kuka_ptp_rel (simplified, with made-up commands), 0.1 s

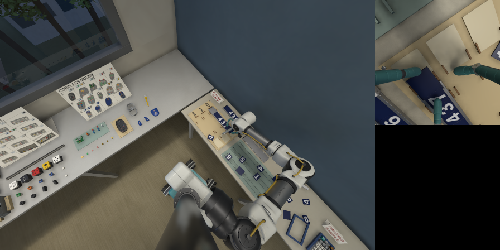R joints 79 16 -110 93 82 -58 -28, 519 76 15, -6 19 -98, -29 94 19, 65, tips 0 -39 192, 34 19 192, -34 20 191. Torso joints 454. Base. Camera 21 32 1145, 26 25 -93, 69 -72 0

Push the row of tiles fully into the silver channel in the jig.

PTP_REL {A1 -0.03, A2 -1.35, A3 0.08, A4 -1.35, A5 0.46, A6 -0.05, A7 -0.10}
